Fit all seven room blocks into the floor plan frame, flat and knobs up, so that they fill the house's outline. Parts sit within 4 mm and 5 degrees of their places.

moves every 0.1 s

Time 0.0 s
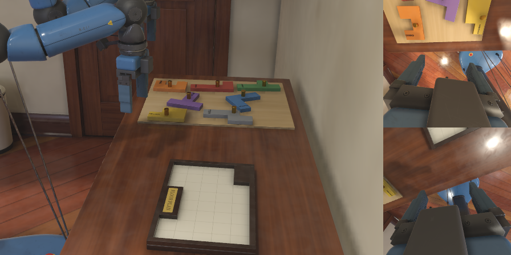C526 R467626535500600500472500404094e393579508 L465620646500600500472500404094e400586606

hold
B500501503
B501504510
B502509521
B504513531
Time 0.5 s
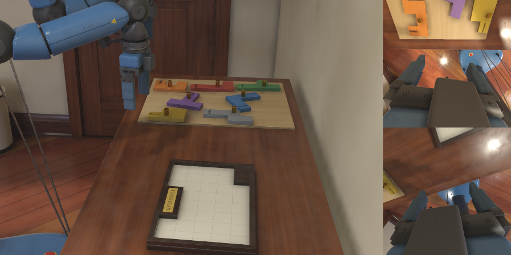C526 R468626542500600500477500403094e395579511 L461620653500600500477500403094e399586609

B505517541
B505521549
B505524557
B506526563
B506529569
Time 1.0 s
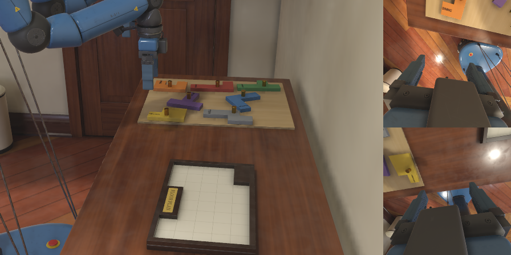C526 R474626579500600500498500400094e408579531 L444620686500600500498500400094e393586628

B506531574
B506532577
B507532578
B507532578
B506532577
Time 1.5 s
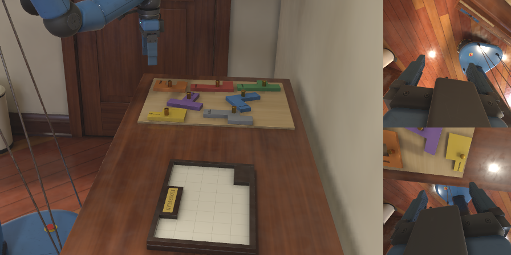C526 R468626630500600500527500404094e419579564 L408620723500600500527500404094e376586653

B506531575
B506529570
B506527565
B506524559
B505521551
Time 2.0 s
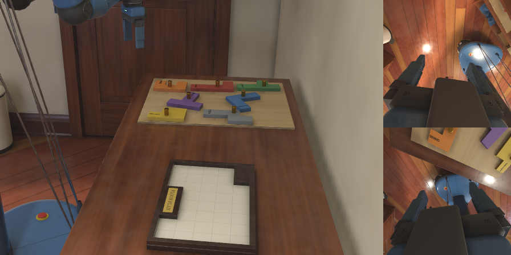C526 R451626671500600500550500414094e420579596 L369620746500600500551500414094e355586670

B504517542
B503514534
B503510524
B502505513
hold
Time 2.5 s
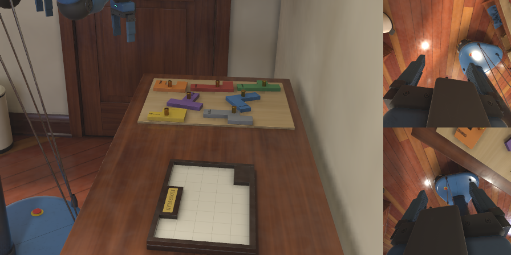C526 R441626685500600500559500419094e418579609 L353621752500600500559500419094e345586676

hold
R506500497500499500460 B500500500
R512500496500497500460
R521500495500495500460
R530501494500493500500
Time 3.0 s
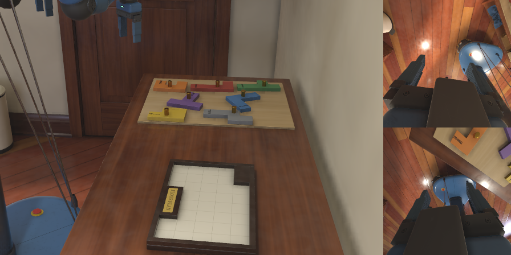C526 R449626683500600500563500422074e420579609 L353620751500600500559500419094e345586675

R540502491500491500460
R546502488500490500461
R547502487500490500500
R546501488500490500500
R541501490500490499500
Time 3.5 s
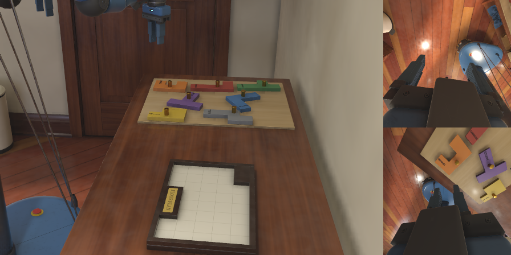C526 R474627677499600500577501436028e430577610 L353620751500600500559500419094e345586676

R535501492500492499500
R525501494500495500500
R515500496500497500500
R506500498500498499500
hold
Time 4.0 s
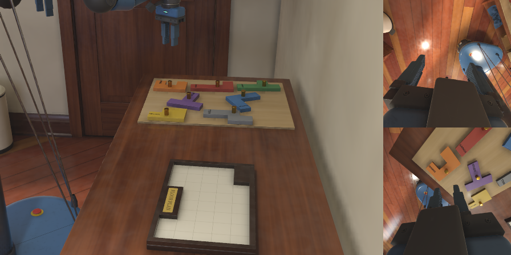C526 R484628675500600500582500442028e435574611 L353620751500600500559500419094e345586676

R500499500
hold
R500500500
R500504500e500504500 L500503500e500504500
R500510500e500511500 L500510500e500510500
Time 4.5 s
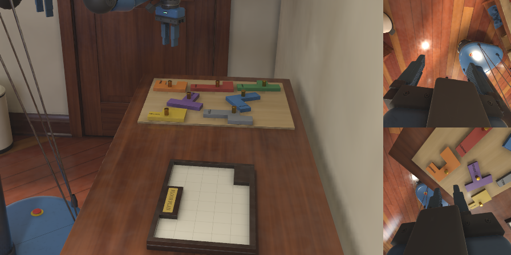C526 R484629675500600500581500442028e435575611 L353622751500600500559500419094e345587676

R499516500e500517500 L500517499e500517500
R500522500e500520499 L500522500e500520499
R500526500e500521499 L500525500e500521499
R500524500e500521499 L500524500e500521499
R500520500e500521500 L500521500e500521500
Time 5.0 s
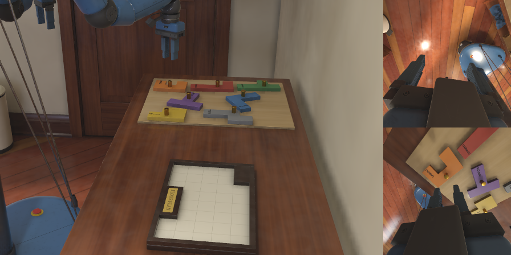C526 R483642675500600500581500442028e435585611 L353634751500600500559500419094e345598675

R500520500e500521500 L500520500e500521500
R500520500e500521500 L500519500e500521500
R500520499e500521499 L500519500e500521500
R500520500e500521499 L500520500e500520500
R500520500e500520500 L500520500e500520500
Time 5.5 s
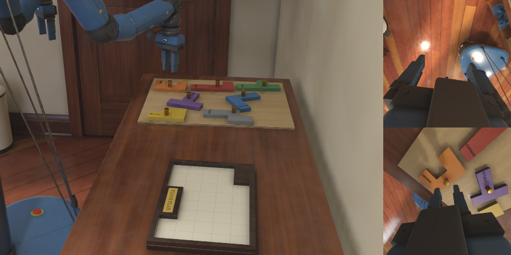C526 R484653675500600500581500442028e435597611 L353646751500600500559500419094e345609675

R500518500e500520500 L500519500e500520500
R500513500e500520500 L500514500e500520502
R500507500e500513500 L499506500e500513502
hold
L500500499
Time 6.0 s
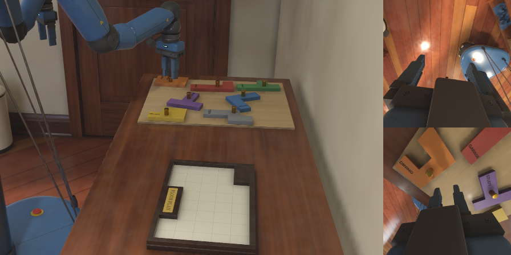C526 R484658675500600500581500442028e435605611 L353650751500600500559500419094e345617676

R499500499 L500501499
hold
R500500500
R500500509500501500500
R499501521500502500500
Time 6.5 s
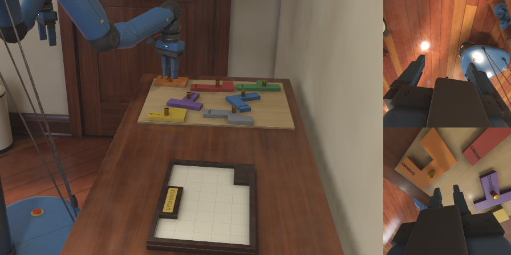C526 R483658677500600500581500441028e436604612 L353651751500600500559500419094e345617676

R499503529500503500500
R499506530500503500500
R499510521501503500500
R499513508
R500514500
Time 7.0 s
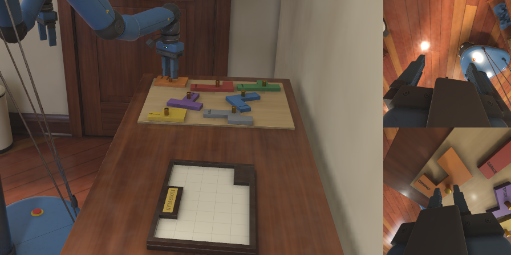C526 R483664688500600500578500438028e439597621 L353651751500600500559500419094e345617676

R501513499500500500472
R500510499
R500506500
hold
hold
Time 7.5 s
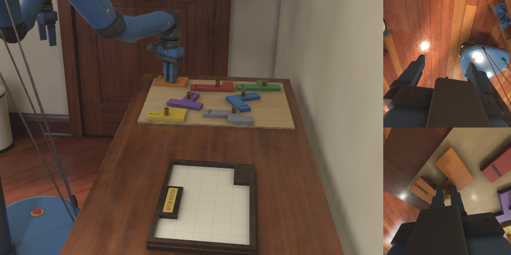C526 R483667688500600500578500438015e439597622 L353651751500600500559500419094e345617676

hold
hold
hold
hold
R500489500
R500478499
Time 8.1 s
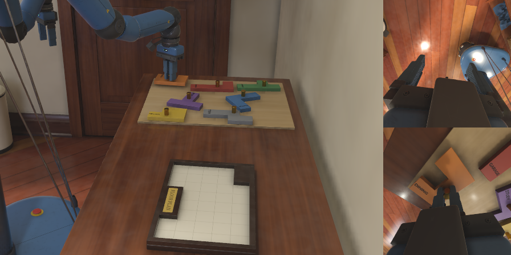C526 R483664688500600500578500438015e439597622 L353651751500600500559500419094e345617676

R500474493
R501475484
R504481471
R505489458500499501500
R506495447
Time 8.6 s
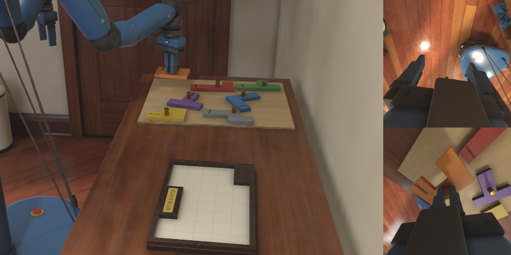C526 R485654673499600501579501438015e436604612 L353651751500600500559500419094e345617676

R506499440
R507500438
R507500437
R507501438499499500500
R507501438
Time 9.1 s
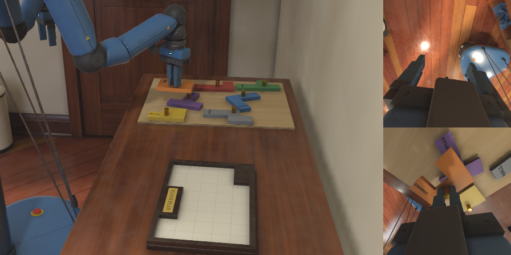C526 R489654639499600501579501439015e429613592 L353651751500600500559500419094e345617676

R507500437
R507501437
R507501437
R508500438
R508500438499499499500
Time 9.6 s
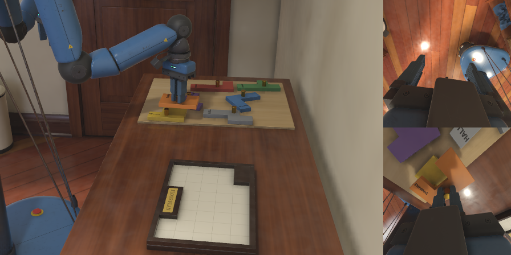C526 R493654604499600501579501439015e421617579 L353651751500600500559500419094e345617676

R507501437
R507501437
R508500437
R508500437
R508500437499499500500
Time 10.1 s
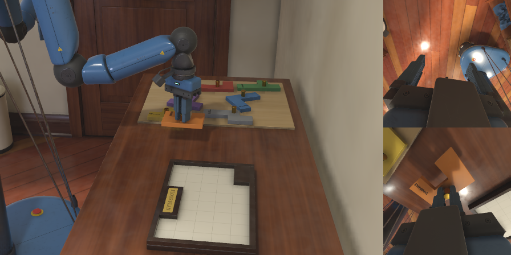C526 R497654570500600501580501440015e420617573 L353651751500600500559500419094e345617676

R508500437
R508501437
R508501437
R508500437
R508499436
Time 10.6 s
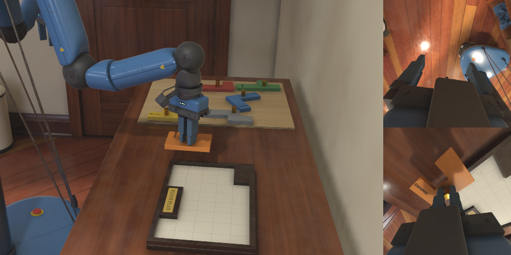C526 R501654536500600501580501440015e428615565 L353651751500600500559500419094e345617676

R508500437499499500500
R507502443
R507503451
R505508465
R503513479
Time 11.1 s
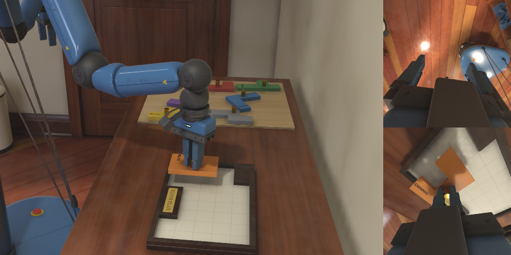C526 R504657511499600500581501441015e437610553 L353651751500600500559500419094e345617676

R501514491
R501512498
R500507500500500500500
R500502500
hold
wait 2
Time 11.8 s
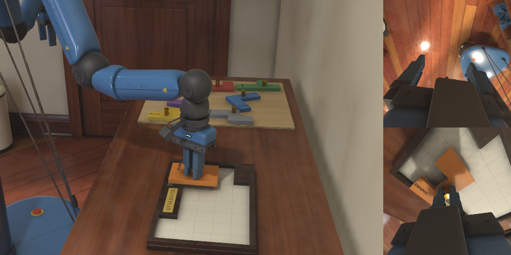C526 R504662509499600500581501441015e438610552 L353651751500600500559500419094e345617676

R501500500
R501501500
R500503500
R499505500
R499506499
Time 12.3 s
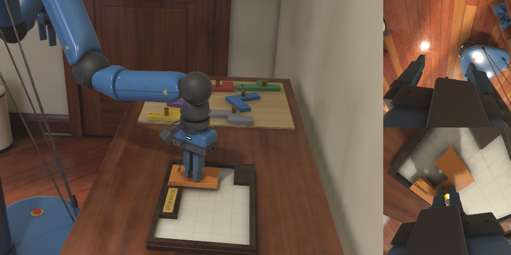C526 R504664509499600500581501441015e438610552 L353651751500600500559500419094e345617676

R499505499
R499504499
R499505500
hold
hold
